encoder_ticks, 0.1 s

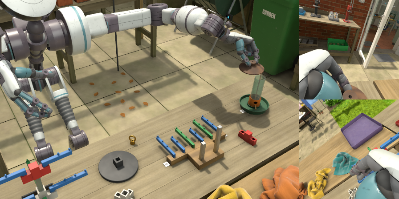R joints 106 48 -34 124 74 -90 121, 671 -97 452, 19 84 -51, 84 -41 -36, 119, tips 21 -14 152, 30 130 154, 6 130 155. L joints -22 83 68 98 44 -68 113, 668 840 281, 70 2 -71, 4 -100 1, 11, tips 21 -37 153, 24 -82 154, 9 -55 79. Torso joints 352. Camera 1573 -246 1079, -68 40 -61, 51 86 0
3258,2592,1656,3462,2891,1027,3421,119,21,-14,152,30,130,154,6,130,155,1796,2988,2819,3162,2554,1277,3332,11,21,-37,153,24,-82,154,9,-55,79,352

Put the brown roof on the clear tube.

3257,2592,1657,3462,2892,1028,3421,119,21,-14,152,30,130,154,6,130,155,1800,3019,2797,3087,2549,1302,3339,0,25,-58,146,27,-61,148,9,-55,79,352
